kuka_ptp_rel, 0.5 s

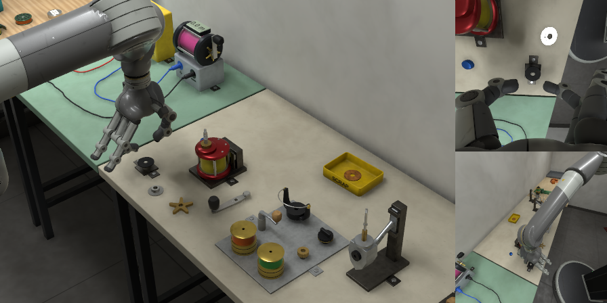R joints 45 73 56 101 120 -64 84, 600 -33 76, 0 0 -100, -94 34 0, 44, tips 0 -35 157, 30 122 160, 0 32 160, -30 123 159. Torso joints 897. Camera -539 -1030 1159, 67 45 -60, 53 -85 -4

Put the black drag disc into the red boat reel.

PTP_REL {A1 -1.04, A2 1.21, A3 -0.93, A4 -0.47, A5 -1.40, A6 0.62, A7 1.25}
GRIP(44.3)
